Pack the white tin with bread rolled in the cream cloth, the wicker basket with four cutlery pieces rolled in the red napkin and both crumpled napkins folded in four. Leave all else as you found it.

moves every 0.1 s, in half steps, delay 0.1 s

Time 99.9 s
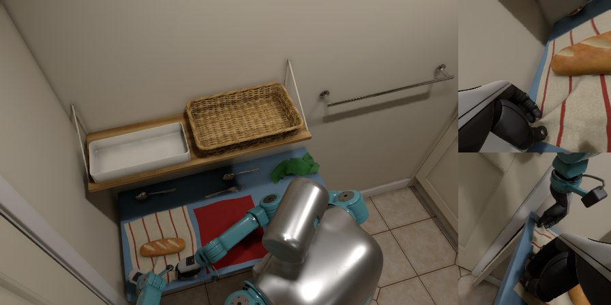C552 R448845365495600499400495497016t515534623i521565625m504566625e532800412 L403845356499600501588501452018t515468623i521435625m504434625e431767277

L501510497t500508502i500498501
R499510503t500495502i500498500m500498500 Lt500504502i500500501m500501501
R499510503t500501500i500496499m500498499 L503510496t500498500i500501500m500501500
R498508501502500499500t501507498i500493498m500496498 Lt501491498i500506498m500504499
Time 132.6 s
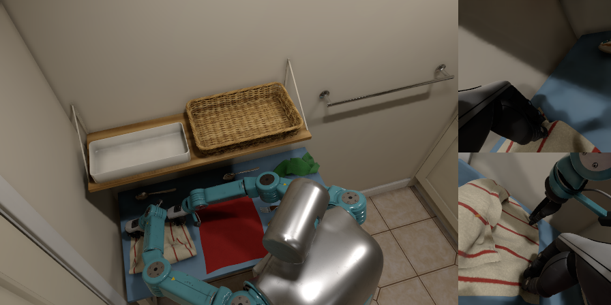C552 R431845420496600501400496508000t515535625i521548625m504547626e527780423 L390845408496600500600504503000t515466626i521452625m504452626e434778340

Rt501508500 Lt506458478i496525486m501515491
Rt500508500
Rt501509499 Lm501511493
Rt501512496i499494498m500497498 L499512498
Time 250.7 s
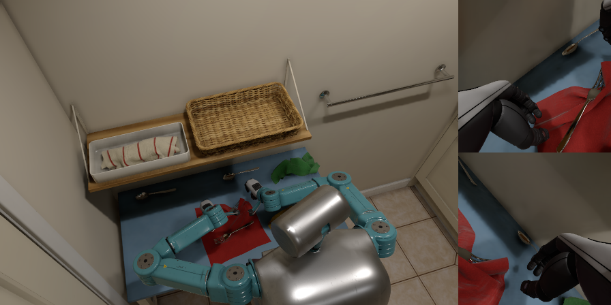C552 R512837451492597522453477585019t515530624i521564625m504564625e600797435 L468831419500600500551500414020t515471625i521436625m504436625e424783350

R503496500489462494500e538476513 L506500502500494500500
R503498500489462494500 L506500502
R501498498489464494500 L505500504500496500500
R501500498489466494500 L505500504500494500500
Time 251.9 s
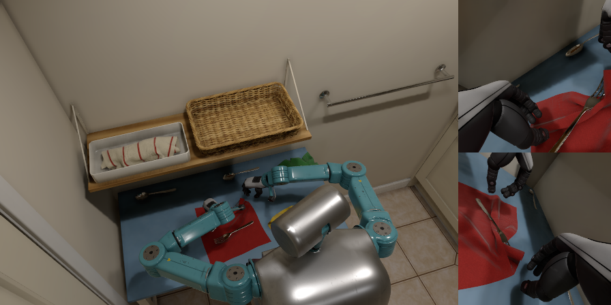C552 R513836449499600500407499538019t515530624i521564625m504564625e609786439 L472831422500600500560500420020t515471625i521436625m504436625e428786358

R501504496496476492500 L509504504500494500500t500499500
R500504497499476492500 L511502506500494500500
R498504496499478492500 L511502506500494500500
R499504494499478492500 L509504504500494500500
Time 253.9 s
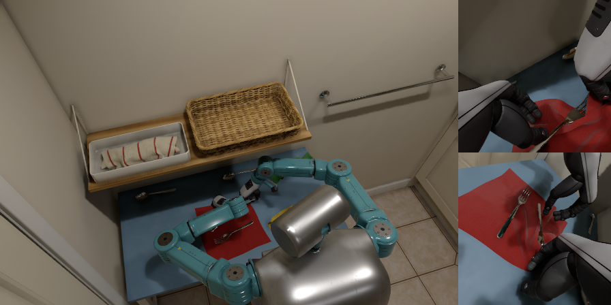C552 R514841445523597506406524476019t515530624i521564625m504564625e595783438 L481835427500600500572500431019t515470625i521436625m504437625e437792372

hold
R500502500
R500506500
R500508500
R498508499
R498508499
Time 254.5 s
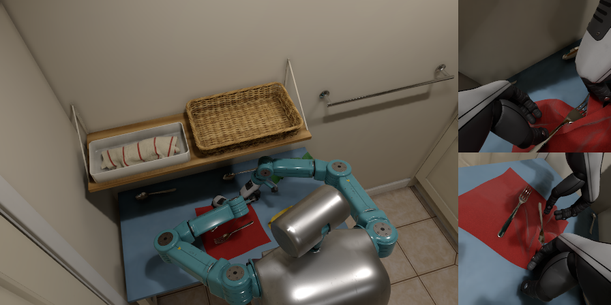C552 R514842445523597506406524476019t515530624i521564625m504564625e595784438 L481834427500600500572500431019t515470625i521436625m504437625e437792372

R500508500
R500508500
R500508500
R498508499
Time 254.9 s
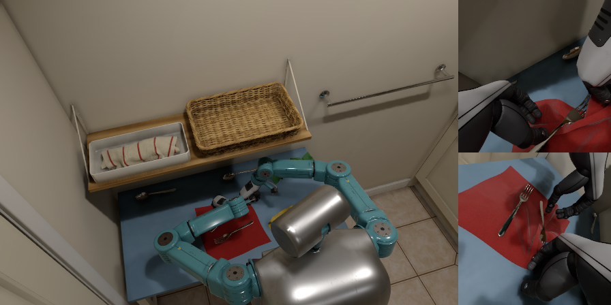C552 R514843445523597506406524476019t515530624i521564625m504564625e594785438 L481834427500600500572500431019t515470625i521436625m504437625e437792372

R500508497
R500508497e497496500
R501510498i500501501
R500500500
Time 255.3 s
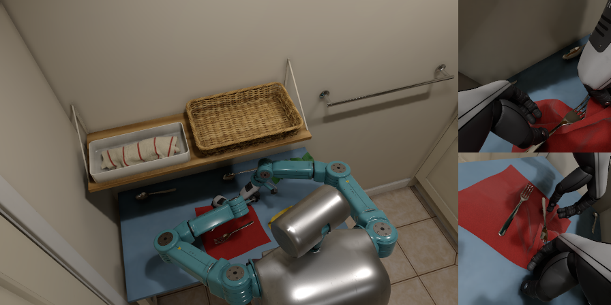C552 R514844445523597506406524476018t515530624i521562624m504564625e594784438 L481834427500600500572500431019t515470625i521436625m504437625e437792372

R502500501
Ri500503501
Ri500504501
hold
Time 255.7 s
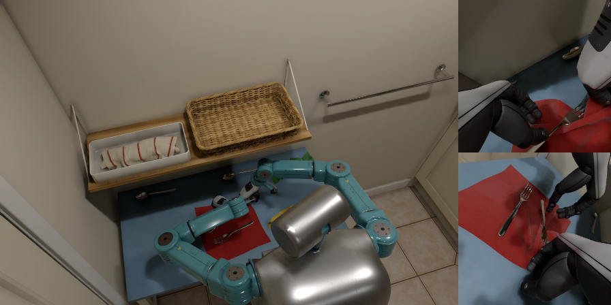C552 R514844445523597506406524476019t515530624i521563625m504564625e594784438 L481834427500600500572500431019t515470625i521436625m504437625e437792372

hold
R502502501i500504501
L502504501
Ri501505501 L505508504
L504512505
L504510505500502500500
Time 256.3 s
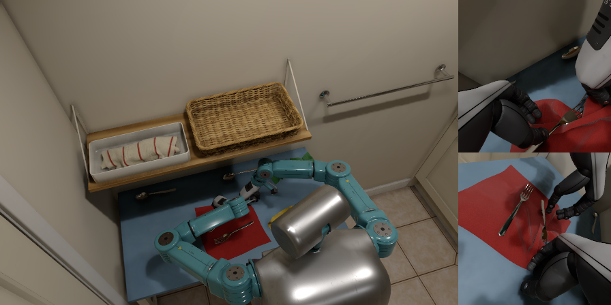C552 R514844445523597506406524476019t515530624i521563625m504564625e594784438 L482836427500600500572500431019t515470625i521436625m504437625e437793372

L505510504
Ri500505501 L505510504
L505512504
L503512502
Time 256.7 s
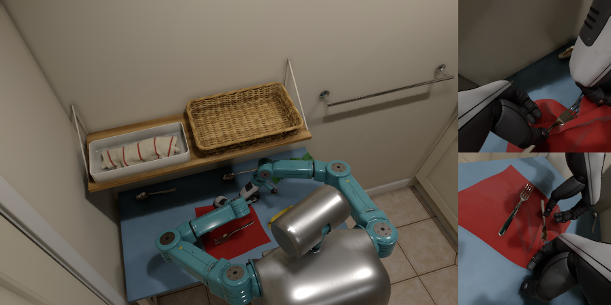C552 R514844445523597506406524476019t515530624i521564625m504564625e594784438 L483838428500600500572500430019t515470625i521436625m504437625e438794373

L503512502
L502512501500502500500
L502512501
L499512502
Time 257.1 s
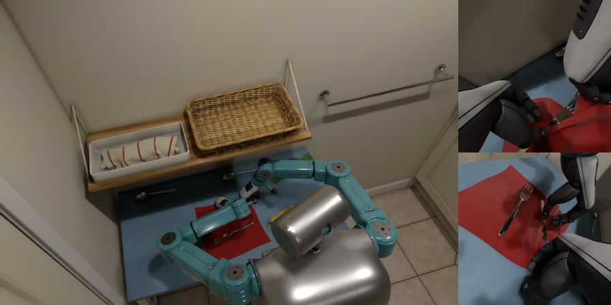C552 R514844445523597506406524476020t515530624i521564625m504564625e594784438 L483840428500600500571500430019t515470625i521436625m504437625e438795372

L499512502
L500510500
L500510500
L500510500
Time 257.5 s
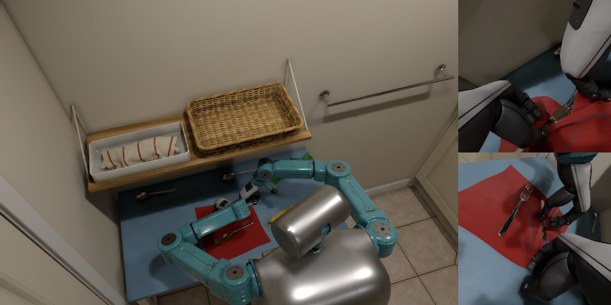C552 R514844445523597506406524476020t515530624i521564625m504564625e594784438 L483843429500600500571500430019t515470625i521436625m504437625e439796372

L500508500
L500506500i500501500
L500506500
hold
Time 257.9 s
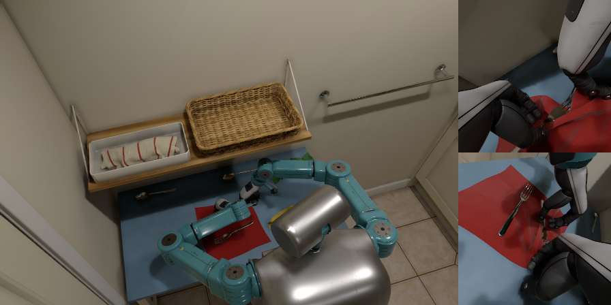C552 R514844445523597506406524476020t515530624i521564625m504564625e594784438 L483844428500600500571500430019t515470625i521437625m504437625e439797372

L499502502
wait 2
L500500500
hold
Ri500505501 Lt500494500i500504501m500505500
hold
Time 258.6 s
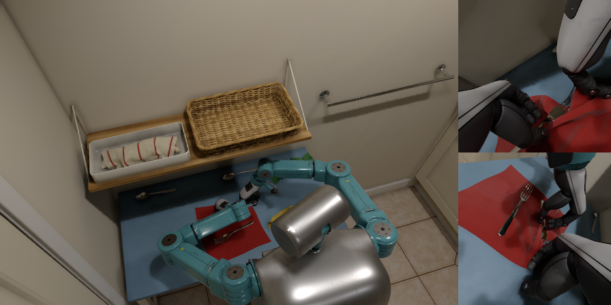C552 R514844445523597506406524476020t515530624i521564625m504564625e594784438 L483844429500600500571500430016t515469625i521438626m504438626e439797372

Lt500494500i500505500m500506500
Lt500494500i500507500m500506500
Lt500494500i500507500m500506500
Lt500499499i500507499m500501499
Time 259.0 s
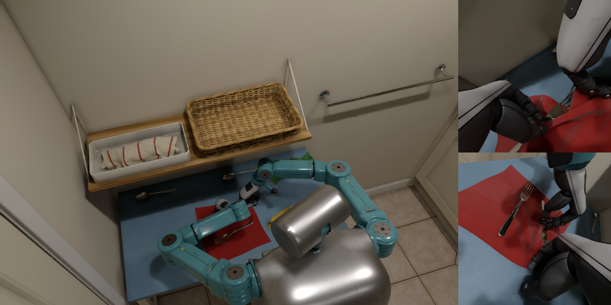C552 R514844445523597506406524476020t515530624i521564625m504564625e594784438 L483844429500600500571500430004t515463625i521444627m504444626e439797372

Ri500504501 Lt500494498m500503498
Lt500487496i500509497m500505498
Lt501481494i499512495m501507498
Lt502480493i499513494m501507497
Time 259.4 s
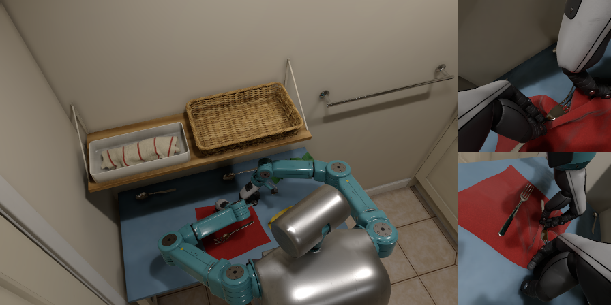C552 R514844445523597506406524476020t515530624i521564625m504564625e594784438 L483844429500600500571500430002t515463625i521446626m504446626e439797372

Li499513495
Lm500507497
hold
hold
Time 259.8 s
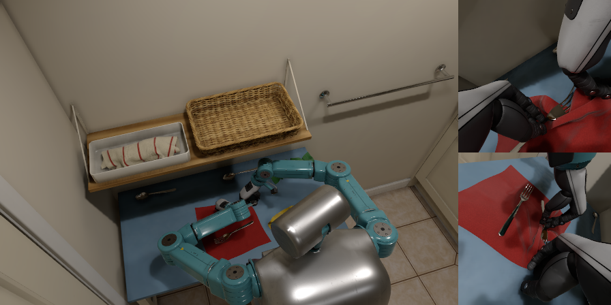C552 R514844445523597506406524476020t515530624i521564625m504564625e594784438 L483844429500600500571500430001t515462625i522447626m504446626e439797372

L497502498
Ri501503500 L495502494
L492502491
L490502490
Ri500503501 L490502490
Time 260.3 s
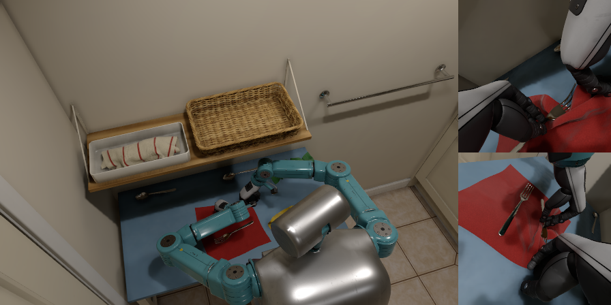C552 R514844445523597506406524476020t515530624i521565625m504564625e594784438 L482844427500600500571500430001t515462625i522447626m504446625e437797370

L488500489
L487502488t501483495i498511496m500505498
L485506486t501491497i498507497m500503499
Ri500502501 L485506486t501490497i498508497
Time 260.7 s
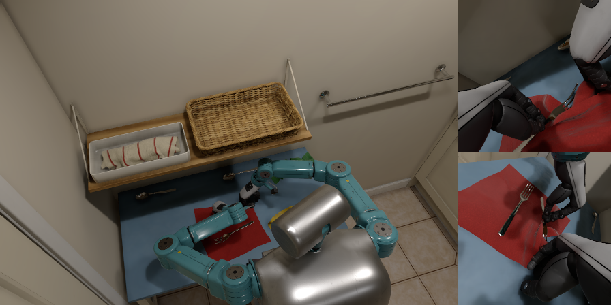C552 R514844445523597506406524476020t515530624i521565625m504564625e594784438 L480843425500600501571500430000t515457624i521449626m504448625e435796367

L485506486t501489496i499509496m501504498
L488506486t502487495i499510496
L490506487t502486495i499511496m500505498
L490506490t502486494
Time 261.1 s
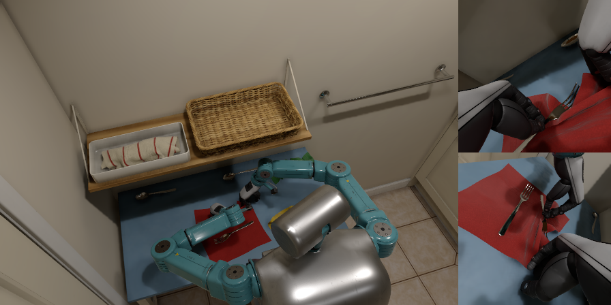C552 R514844445523597506406524476020t515530624i521564625m504564625e594784438 L477843423500600501571500430000t515457624i521449626m504448625e434795365

L492506491i499512495
L493506492t502485494m501505497
hold
Ri500502501
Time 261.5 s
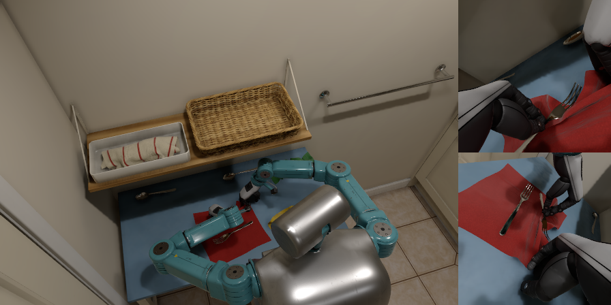C552 R514844445523597506406524476020t515530624i521565626m504564625e594784438 L476843422500600500571500430000t515457624i522450625m504449625e433795363

hold
hold
Ri500502500 Lt501491497i498507497m500503499
R502502501 L498504499t501495498i498505498m500502499
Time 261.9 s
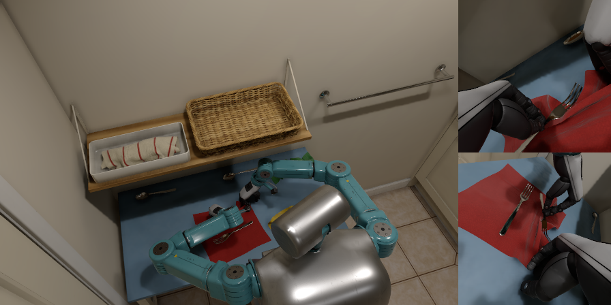C552 R514844445523597506406524476020t515530624i521564626m504564625e594784438 L476843422500600500571500430000t515456624i522449626m505449625e433795363

R502496501 L498498499e499492504
R502490501i500501500 L498494499
R502486501501498498500 L500488500
R502484501i500498500 L499486502t501493498i500507498
